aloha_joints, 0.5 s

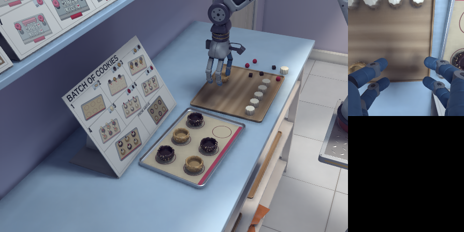R joints -7 22 109 1 48 -83, 795 67 971, 0 1 -100, 1 100 1, 57, tips 18 -37 146, 18 37 146, -18 36 146, -18 -37 146. Torso joints 385. Camera 328 1240 1743, 39 -69 -60, -88 -46 -5
[-0.128, 0.391, 1.902, 0.011, 0.845, -1.442, 0.46, 0.018, -0.037, 0.146, 0.018, 0.037, 0.146, -0.018, 0.036, 0.146, -0.018, -0.037, 0.146, 0.385]

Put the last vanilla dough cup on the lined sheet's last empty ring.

[0.092, 0.471, 1.812, 0.003, 0.856, -1.657, 0.46, 0.018, -0.036, 0.146, 0.018, 0.037, 0.146, -0.018, 0.036, 0.146, -0.018, -0.037, 0.146, 0.385]
